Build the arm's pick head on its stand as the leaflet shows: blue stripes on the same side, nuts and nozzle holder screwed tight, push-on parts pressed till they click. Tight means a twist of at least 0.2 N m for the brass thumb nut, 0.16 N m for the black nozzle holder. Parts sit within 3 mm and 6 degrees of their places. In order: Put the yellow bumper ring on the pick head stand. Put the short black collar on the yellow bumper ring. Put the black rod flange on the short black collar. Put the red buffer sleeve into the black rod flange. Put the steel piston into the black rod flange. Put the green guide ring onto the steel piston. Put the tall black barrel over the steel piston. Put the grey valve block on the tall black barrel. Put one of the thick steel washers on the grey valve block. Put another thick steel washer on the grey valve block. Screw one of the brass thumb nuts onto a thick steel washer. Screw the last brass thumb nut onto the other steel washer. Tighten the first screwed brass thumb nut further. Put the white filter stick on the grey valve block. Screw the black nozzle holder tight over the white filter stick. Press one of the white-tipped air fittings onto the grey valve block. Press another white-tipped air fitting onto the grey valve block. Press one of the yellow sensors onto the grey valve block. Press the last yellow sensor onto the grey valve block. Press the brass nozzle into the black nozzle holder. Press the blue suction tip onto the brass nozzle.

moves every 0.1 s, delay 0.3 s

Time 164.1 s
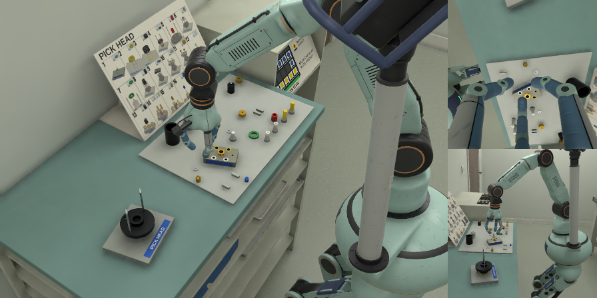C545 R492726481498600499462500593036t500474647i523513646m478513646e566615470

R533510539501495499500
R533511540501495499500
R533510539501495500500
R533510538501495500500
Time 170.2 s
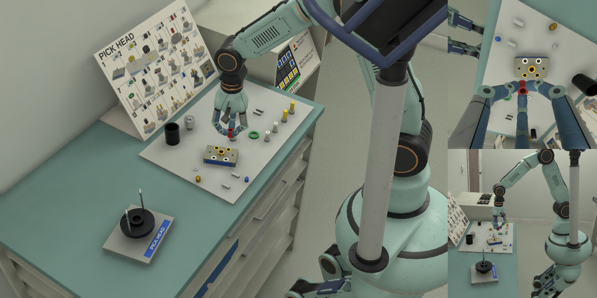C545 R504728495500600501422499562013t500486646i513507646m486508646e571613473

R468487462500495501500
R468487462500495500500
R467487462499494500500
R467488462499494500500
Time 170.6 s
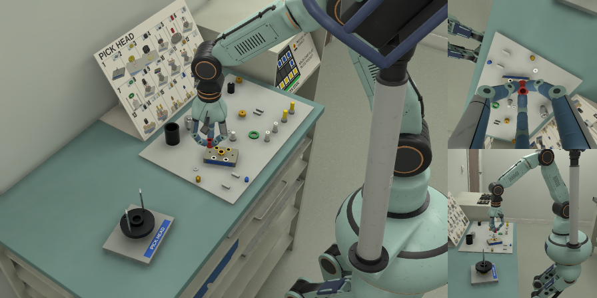C545 R490723478500600501417499556013t500486646i513507646m486508646e565615468

R468487463499495501500
R467487462499495501500
R467487461500495500500
R468487462500494500500i490496495m510494495
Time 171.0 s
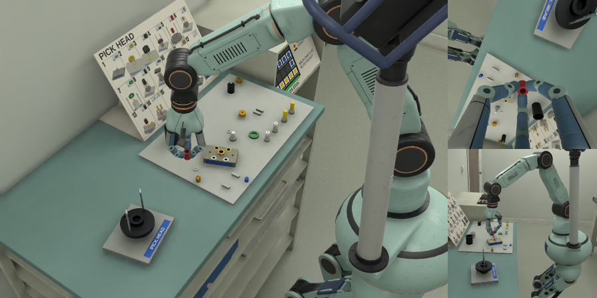C545 R476717461500600500413500549013t500486646i513507646m486508646e556620462

R468488462499494501500
R467490461499493501500
R470498464500494500500
R474511470500496500500
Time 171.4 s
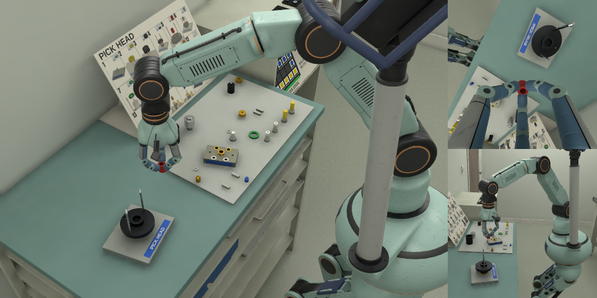C545 R461711444500600500409500541013t500487646i513507646m486508646e546627455

R481525478499498501500
R489536487
R495538495
R499536499
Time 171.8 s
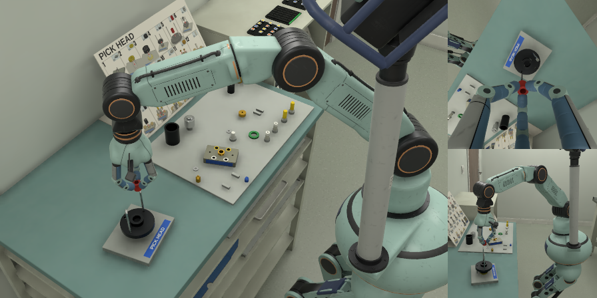C545 R451714432500600500406500535013t500487646i513507646m486508646e537636449

R500529500
R500521501
R500512501
R500507500
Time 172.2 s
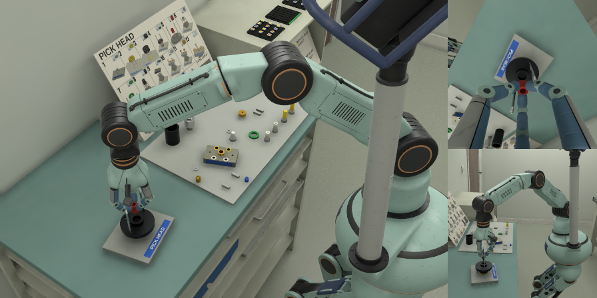C545 R449731429500600499406500535013t500487646i513507646m486508646e532643447

R500503500
R500501500
hold
hold
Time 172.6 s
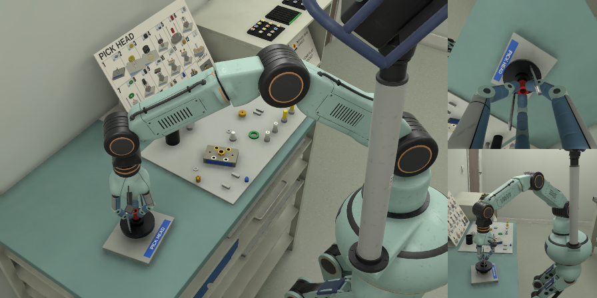C545 R449735429500600499406500535013t500487646i513507646m486508646e531644447

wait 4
R501501499501500502500
R502503498501499503500
R502503498
R500502500
R499502500
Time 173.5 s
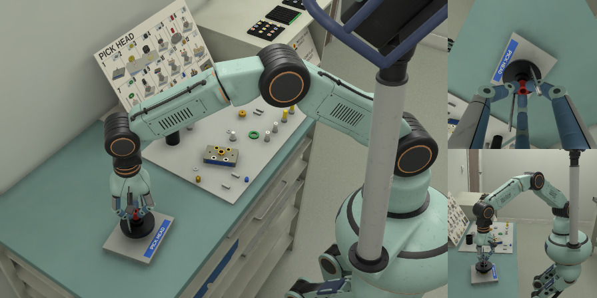C545 R449735429498600500406498535013t500487646i513507646m486508646e532644446

R500502500
R501502500
R500502500
hold
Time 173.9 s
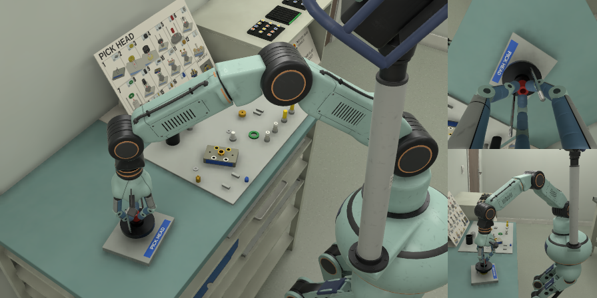C545 R449736429497600500406497534013t500487646i513507646m486508646e532643446

hold
hold
R500502500
R500505500
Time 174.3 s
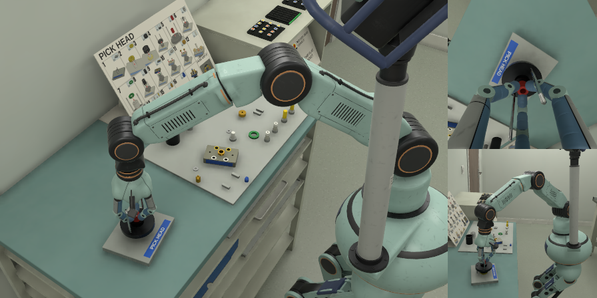C545 R449737429497600500406497534013t500487646i513507646m486508646e532643446

R500505500
R500503500
hold
hold
hold
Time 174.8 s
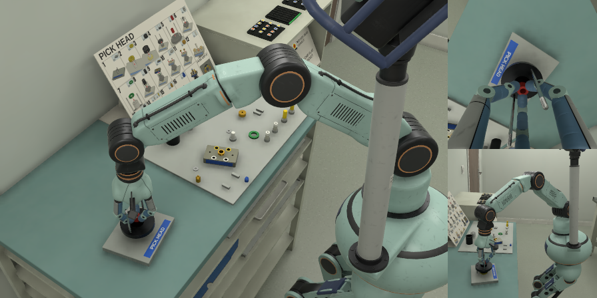C545 R449738429497600500406497534013t500487646i513507646m486508646e531644446

Rt500504499i495498498m505497498
Rt500501500i499500500m501500500
Rt500498500i502501500m498501500
Rt500498500
Rt500498499
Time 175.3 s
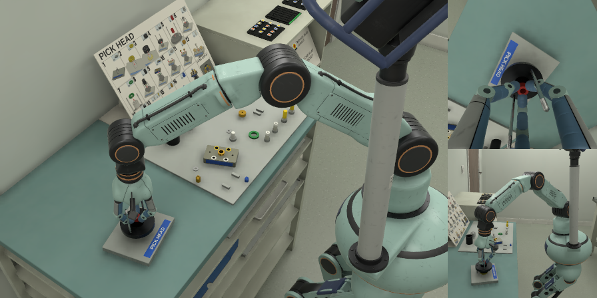C545 R450739429497600500406497534014t500486646i513507646m486508646e531644446

hold
Rt500499500i501501500
Rt500498500
hold
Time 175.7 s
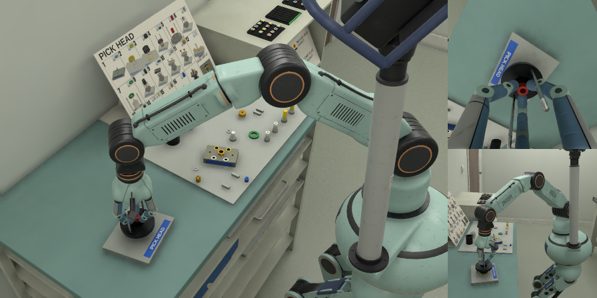C545 R450739429497600500406497534018t500484646i515508646m484509646e531644446

Rt500499500
Ri501500500
R500496500t500490500i509505500m492505500
R500489500
R500478500
